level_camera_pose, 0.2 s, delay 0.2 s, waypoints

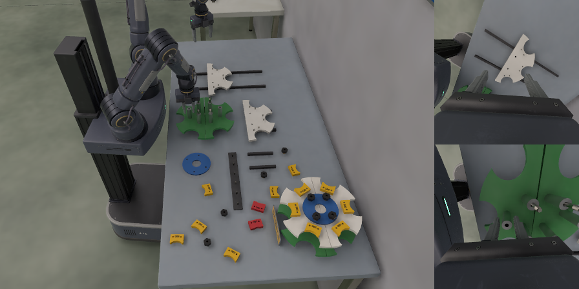R -150 1114 1241, 0 100 0, 99 0 12, 30. L -88 943 1621, 0 100 0, 88 0 48, 81. Base. Camera 2036, -1 74 67, 100 1 0
R463778560500600500599500512030 L478736655500600500588500548081 B500500500

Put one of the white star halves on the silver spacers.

R463763553500600500600500503030 L490734644500600500574500568088 B501501501
